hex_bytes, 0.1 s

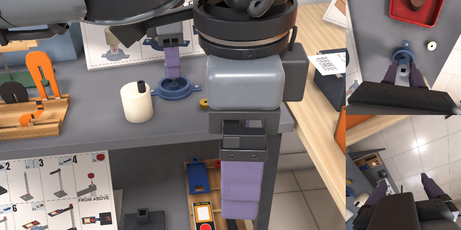R 42 230 227, 0 100 0, -12 0 -99, 94. L -29 349 634, 0 100 0, 7 0 -100, 33. Base. Camera 409, -5 60 80, 100 8 0

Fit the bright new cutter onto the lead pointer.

8008008008008008000007FF800825800800800FE6800800800
